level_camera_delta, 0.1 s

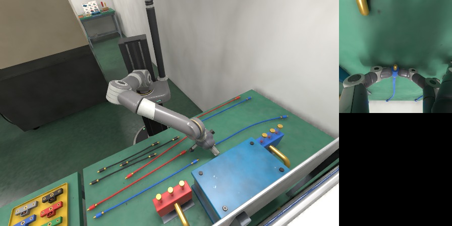R 151 805 512, 39 89 21, -43 -2 90, 10, tips 0 -19 157, 30 128 154, 0 15 160, -30 111 168. Base. Camera 811, -9 70 71, 99 12 0

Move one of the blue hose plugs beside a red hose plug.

R500506499495500496490t500517490i500493507m500473482r500492505 B500500500
